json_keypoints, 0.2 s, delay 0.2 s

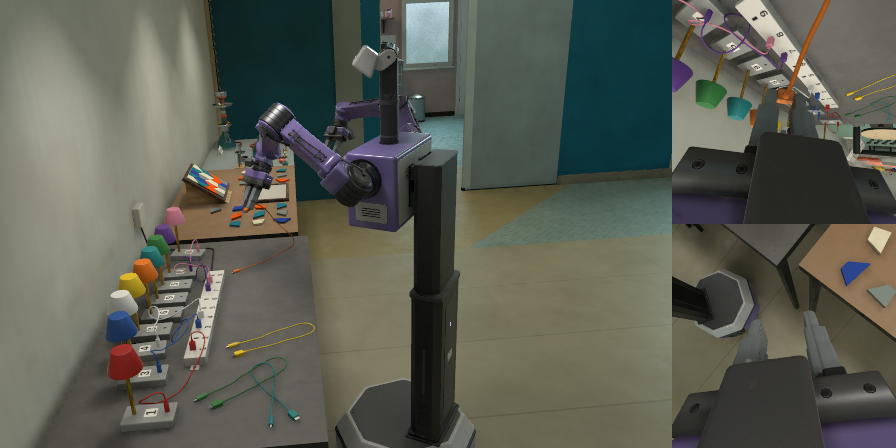R 527 -468 1116, 6 64 -77, 99 -15 -5, 40. L 515 169 1092, 14 55 -82, -98 18 -4, 16. Base. Camera -678 1748 1757, 44 -82 -36, -89 -46 -4
{"right": {"points": [519.7, -544.1, 1208.8, 497.2, -463.1, 1118.0, 556.6, -472.4, 1114.9]}, "left": {"points": [498.8, 102.9, 1191.1, 497.8, 172.1, 1091.4, 532.9, 165.6, 1093.0]}, "base": [0.0, 0.0, 0.000]}

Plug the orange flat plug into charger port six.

{"right": {"points": [519.6, -543.7, 1209.0, 497.2, -462.8, 1118.1, 556.6, -472.2, 1115.1]}, "left": {"points": [484.7, 127.3, 1319.5, 493.1, 172.1, 1208.1, 512.4, 167.4, 1209.4]}}
